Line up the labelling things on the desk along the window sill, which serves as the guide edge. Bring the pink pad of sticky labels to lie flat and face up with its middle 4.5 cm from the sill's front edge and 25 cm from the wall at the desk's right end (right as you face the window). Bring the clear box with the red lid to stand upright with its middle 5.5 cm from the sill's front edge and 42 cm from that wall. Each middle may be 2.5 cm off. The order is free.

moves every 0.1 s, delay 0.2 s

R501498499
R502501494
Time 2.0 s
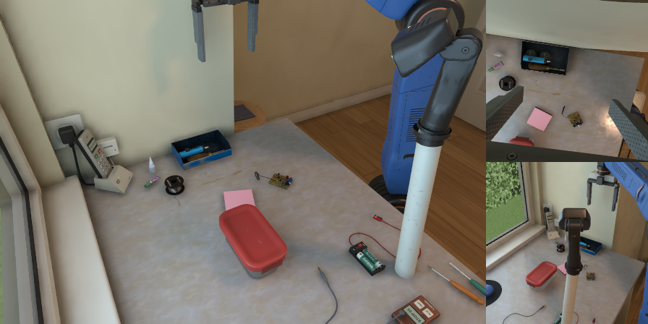C539 R491589470500600500587500549128

R503507485
R505514473
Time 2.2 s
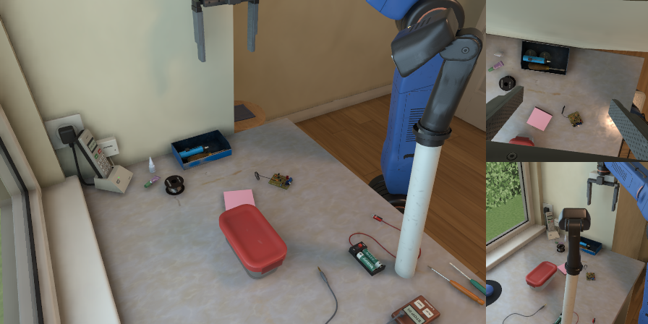C539 R491589469500600500587500549128

R506520462
R508523455
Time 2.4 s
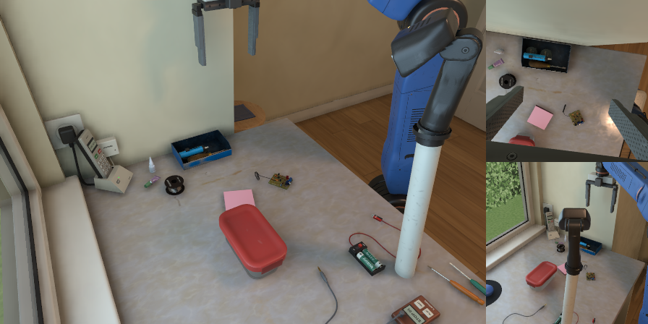C539 R492592464500600500587500549128

R509525452
R509525452
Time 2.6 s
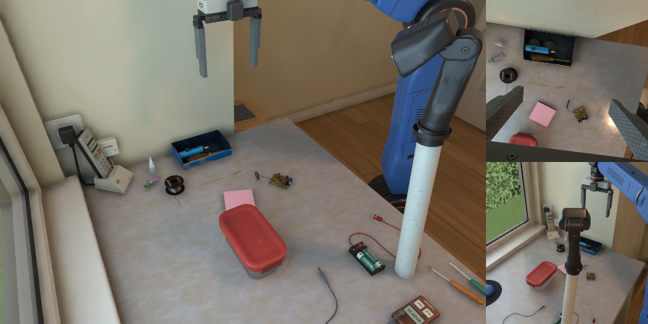C539 R494597455500600500587500549128

R509525452
R508525452
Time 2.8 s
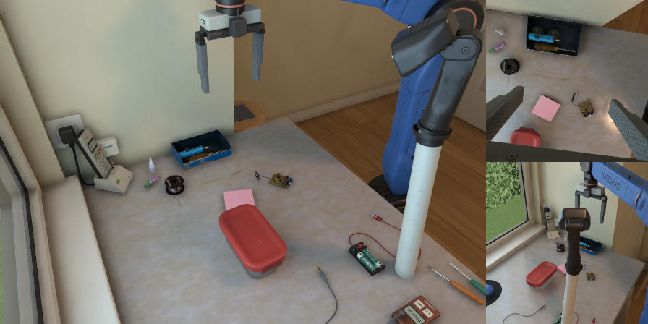C539 R495603446500600500587500549128

R508526451
R508526451
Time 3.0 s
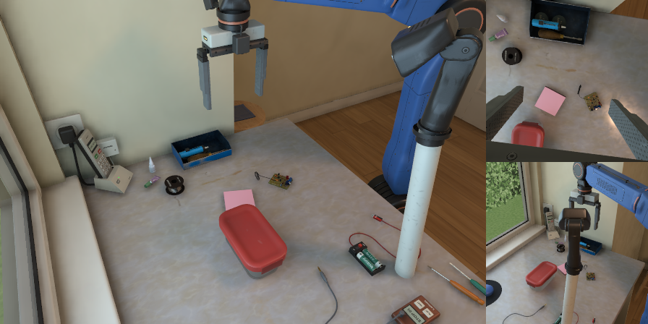C539 R497608436500600500587500549128

R509525451500499500500
R509525452
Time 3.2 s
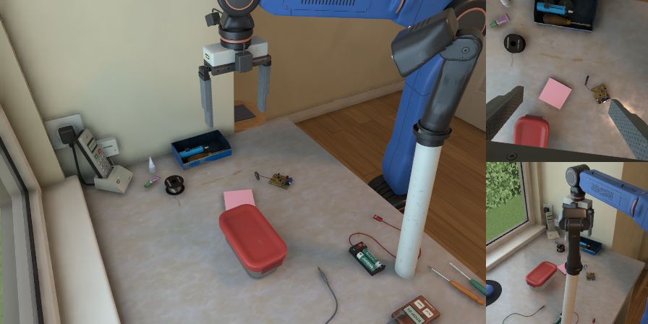C539 R499616424500600500587500549128

R508525452
R508526452
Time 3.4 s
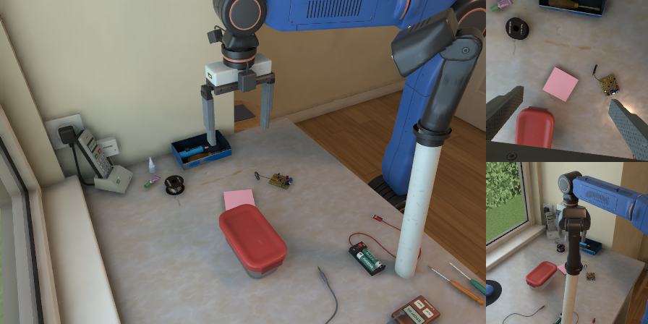C539 R501621414500600501587499549128

R509526451
R508526451
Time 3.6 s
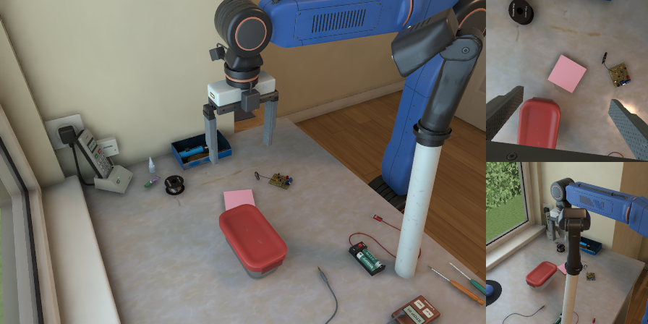C539 R502625407500600501587499549128

R508526452
R508525453
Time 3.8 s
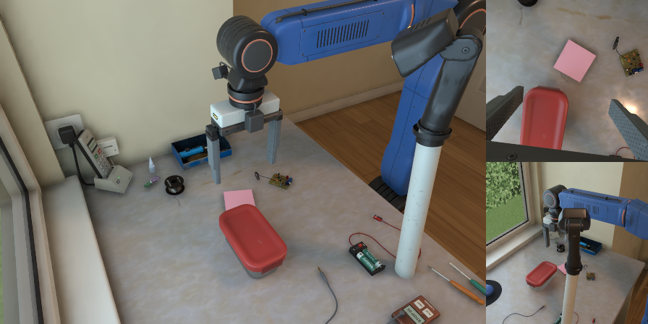C539 R504631397500600501587499549128

R508524454
R506521460
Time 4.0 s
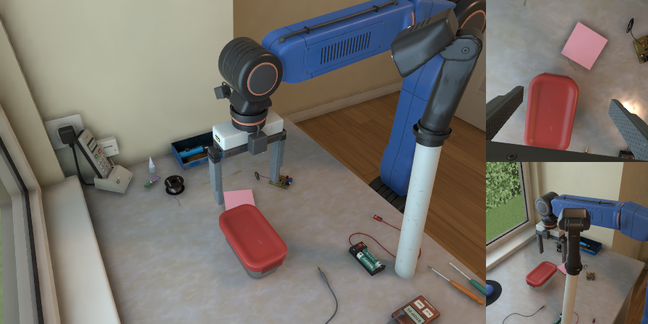C539 R506638385500600501587499549128

R505515470
R504507483
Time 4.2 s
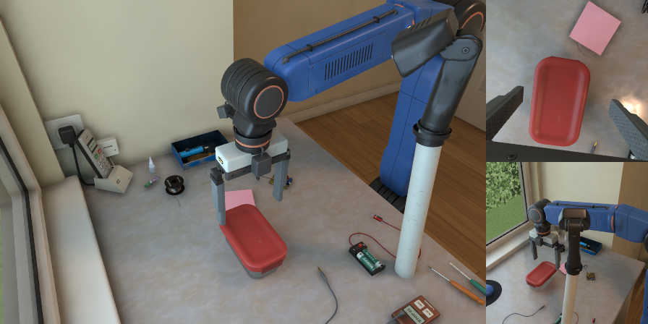C539 R507641379500600501587499549128

R502502493
hold
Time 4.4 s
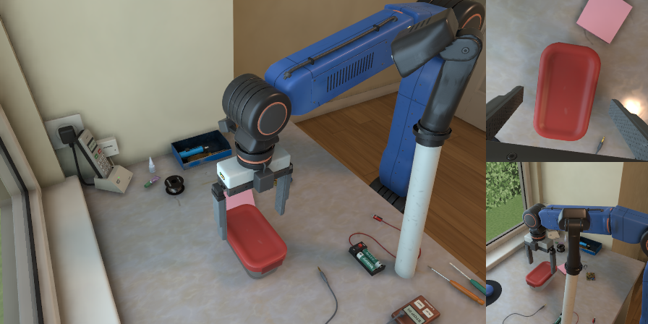C539 R508643375500600501587499549128

hold
hold
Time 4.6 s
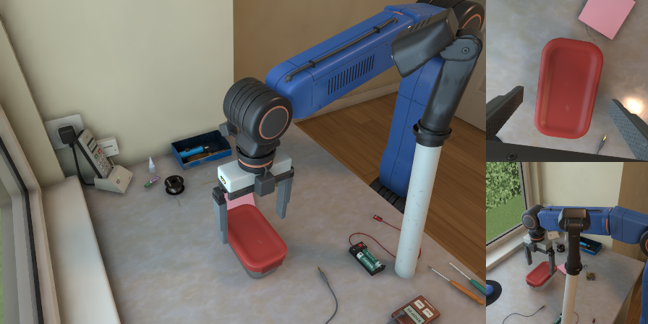C539 R508644375500600501587500549128

hold
R501498499
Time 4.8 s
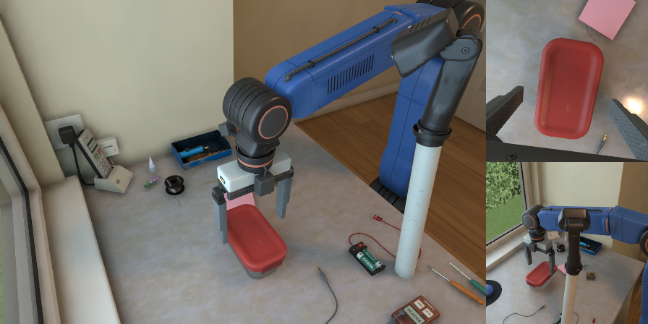C539 R508643375500600500587500549128

R502497499
hold
hold
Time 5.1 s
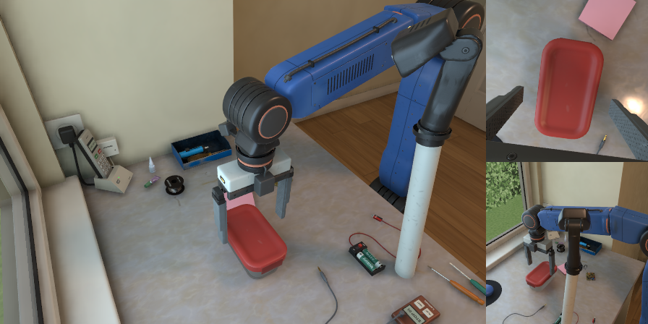C539 R508643374500600500587500549128

hold
R500502503
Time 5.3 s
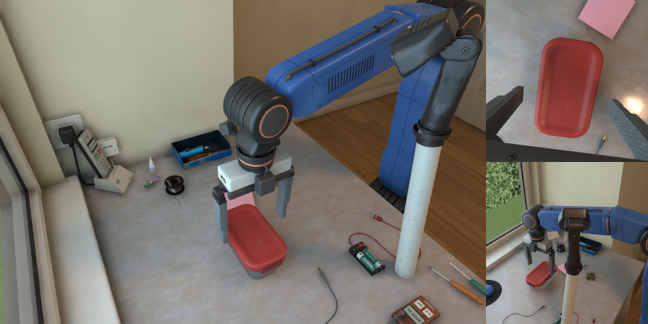C539 R508643374500600500587500549128

R500507506500502500500
R500513505500503500500
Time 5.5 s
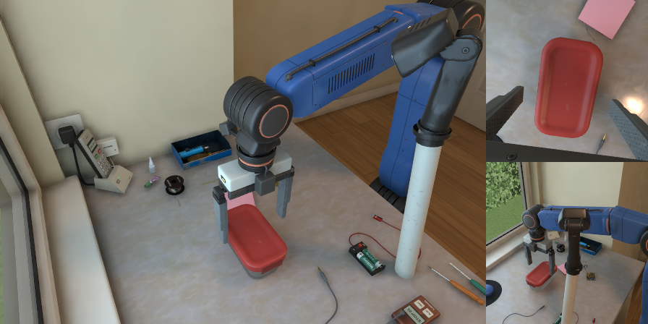C539 R508644375500600500587500549128

R501517502500503500500
R501515500500503500500
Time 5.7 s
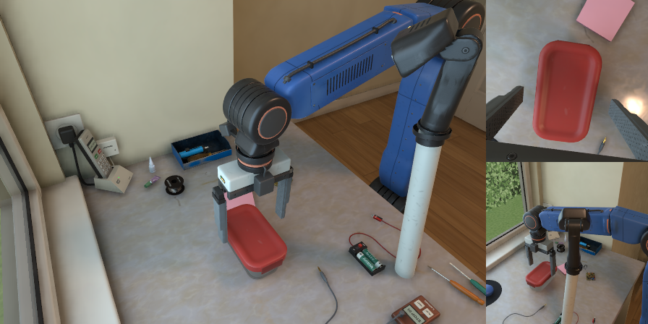C539 R508646376500600500588500547128

R501511500
R501504499
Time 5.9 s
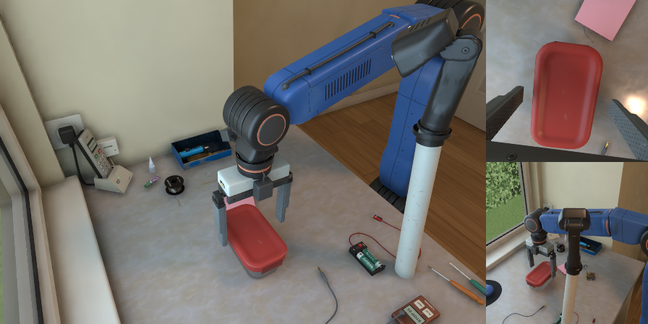C539 R508650376501600500589499546128

hold
hold
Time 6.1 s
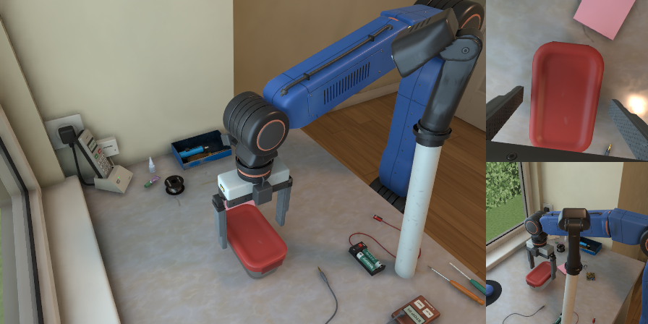C539 R508651376501600500589499545128

hold
R501502500
R501506500500500500466
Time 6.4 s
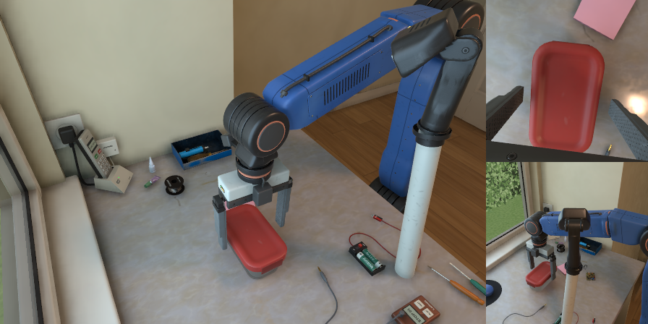C539 R508651376500600500589500545128

hold
hold
